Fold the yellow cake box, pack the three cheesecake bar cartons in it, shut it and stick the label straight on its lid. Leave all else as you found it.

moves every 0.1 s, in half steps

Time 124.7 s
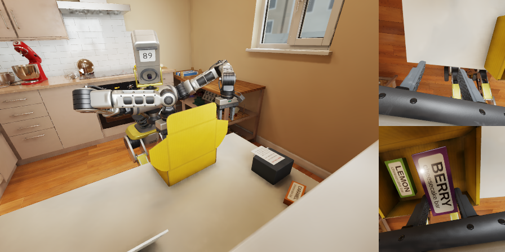C527 R480600406500600500420500440047e409541394 L545593450500600501408501461062e550537522

R551580534500508498500
R523592514
R509584503
R502566500
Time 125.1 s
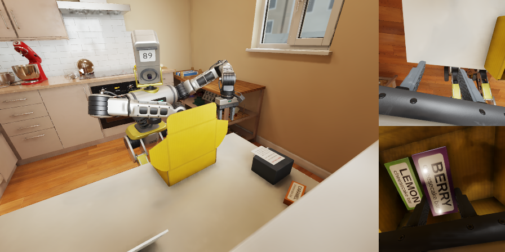C527 R487617411500600500418500443047e418547393 L545593450500600501408501461062e550537522

R500548500
R498526500500500500500e504506499
R500508498
hold
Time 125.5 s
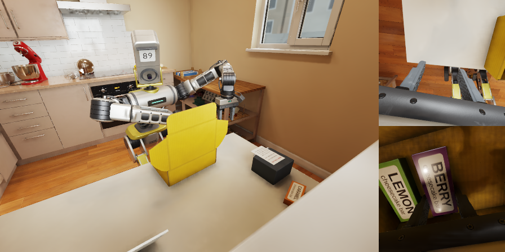C527 R487624411500600500418500443047e419550393 L545593450500600501408501461062e550537522

hold
R500500500500500500510 L552502517500502498500
R500492500 L602504535497506496500
R500454500 L624506547497506496500
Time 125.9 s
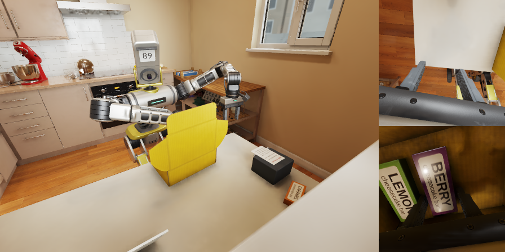C527 R487624411500600500418500443057e419550393 L552593453501600500408501462062e552540526

R500412500 L622506549499506496500e511524539
R500392500 L618504556499508494500e509520537
R495394497500496500495 L613504563499508494500e507522539
R479416473498472490500 L608506572499506494500e507530541
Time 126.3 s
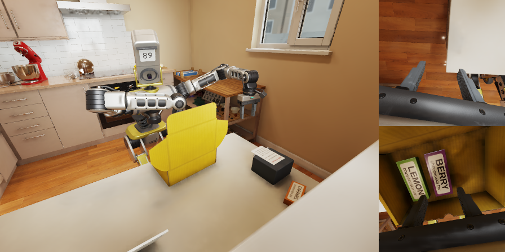C527 R487606411501600500418500443057e416541395 L578594464504600498406503467062e554545534

R460442448497446482494 L603504577499506494500e507536539
R450456434496432478500 L596502585499506494500
R450456434496430476495 L591504591499506494500
R448456436496432476500 L583504599499506494500
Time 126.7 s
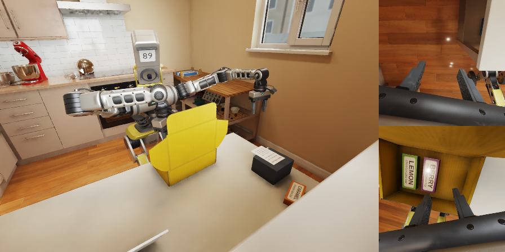C527 R477591398517599501453509412041e396544392 L602595484508600497404507472062e555552543

R448456436496432476495 L575504602499506494500
R448456438496430476500 L568504608497506494500
R448456438494430477495e441524502 L563504613499506496500
R448456438494430477500e456518504 L553504617499506496500
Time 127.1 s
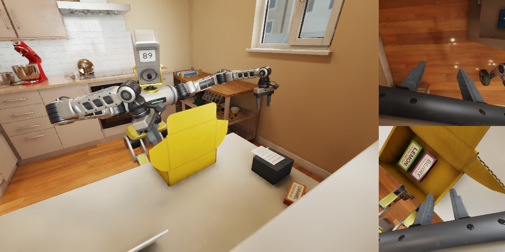C527 R466582385532594510503510401031e380551391 L617596507511599495403509476062e554557552

R448454438494430479495 L546502620499506494500
R447456440496430478500 L536504624499506494500
R450458446496436478500 L530504625499506496500
R467474465497460484500 L526502625499506496500
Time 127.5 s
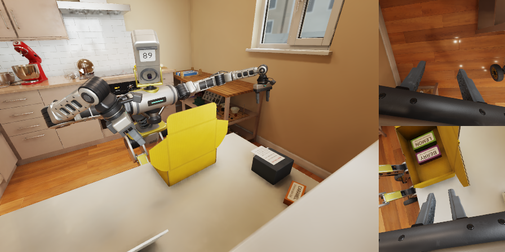C527 R454572372539589525551502414026e377554391 L625597533514599493403512480062e552562560

R490490488497484494500 L525502615499506496500
L515504573501504496500
L507500525502502498500
hold
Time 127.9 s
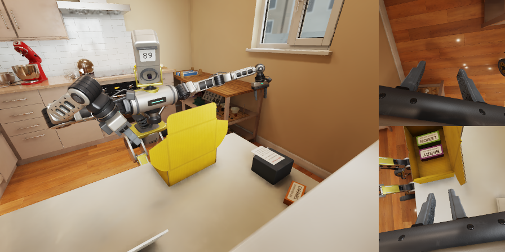C527 R453571370539588527557500418026e377554391 L628598550516598492402514483062e551563562

hold
hold
hold
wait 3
B500500497
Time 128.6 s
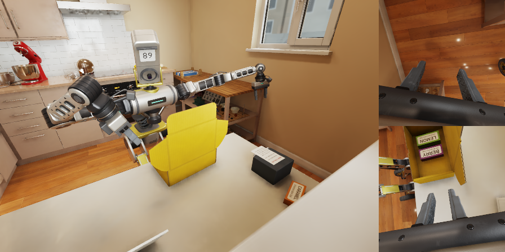C527 R453571370539588527557500418026e377554391 L628597550516598493402514483062e551563562

B501500490
B502500480
L502498498 B504500469
R498500500 L501498496 B505500459
